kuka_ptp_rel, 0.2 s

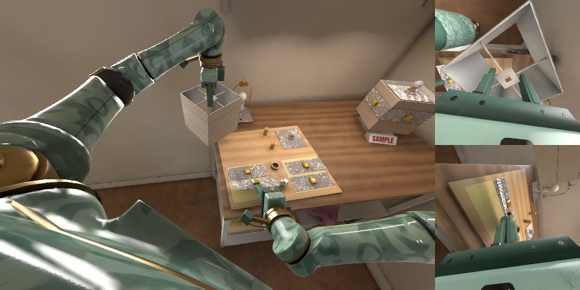R joints 83 16 -131 123 13 -84 -133, 382 28 75, 67 52 -53, 44 30 85, 2. L joints 79 42 -58 81 126 -139 -158, 546 308 231, -1 1 -100, 90 44 0, 50. Torso joints 359. Base. Camera 125 38 571, 55 32 -77, 50 -87 0

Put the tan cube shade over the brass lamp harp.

R: PTP_REL {A1 -1.27, A2 -0.13, A3 -1.13, A4 -1.62, A5 -2.56, A6 1.16, A7 -0.99}
R: GRIP(0.0)
L: PTP_REL {A1 -0.01, A2 0.03, A3 0.03, A4 -0.02, A5 0.00, A6 0.00, A7 -0.05}
L: GRIP(39.9)
